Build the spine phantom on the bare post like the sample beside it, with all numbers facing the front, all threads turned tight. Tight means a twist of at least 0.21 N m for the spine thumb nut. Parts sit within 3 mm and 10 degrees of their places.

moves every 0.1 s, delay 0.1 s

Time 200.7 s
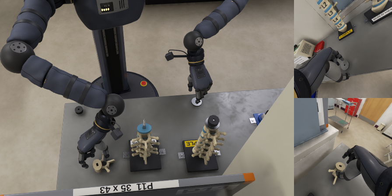C556 R458717329515594469409501459033t515513624i515580626m506543574r490541566l479539559e402643381 L549721400500600500467500594031t515485624i515421626m506456574r490460566l478460559e597654480

R495492500501473496500e461488507
R495493500501471496500e461489509
R495495501501470496500
R495496501501469497500
R496497501501469497500
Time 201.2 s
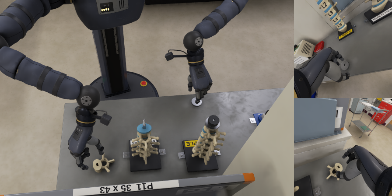C556 R457713329533593482437507423033t515513624i515580626m506543574r490541566l479539559e386640384 L549721400500600500467500594031t515485624i515421626m506456574r490460566l478460559e597654480

R496496501501470497500e470498513
R496496501500471498500e475498512
R497497501499471498500e481497510
R498498500499470498500
R497497499499471498500
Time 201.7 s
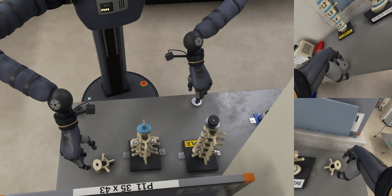C556 R455711331541591506492509401033t515513624i515580626m506543574r490541566l479539559e370639391 L549721400500600500467500594031t515485624i515421626m506456574r490460566l478460559e597654480

R497497499498472498500
R498498498497473498500
R499499497497474498500e496518501
R498499497498474497500
R498501497498475497500
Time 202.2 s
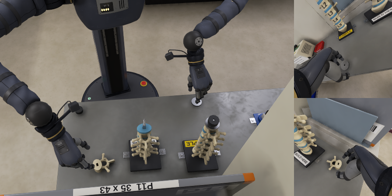C556 R454710330538590520537506407033t515513624i515580626m506543574r490541566l479539559e368642392 L549721400500600500467500594031t515485624i515421626m506456574r490460566l478460559e597654480

R499502497498479497500
R500504498498484497500
R500505499498489498500
R500506499499493499500
hold
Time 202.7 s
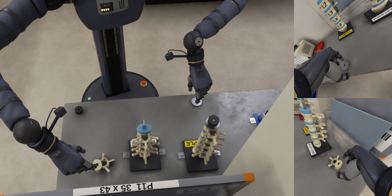C556 R453712329534589530567500425033t515513624i515580626m506543574r490541566l479539559e370653391 L549721400500600500467500594031t515485624i515421626m506456574r490460566l478460559e597654480

hold
hold
R504502500500499500500
R509505499500497500500
R512512498500496500500
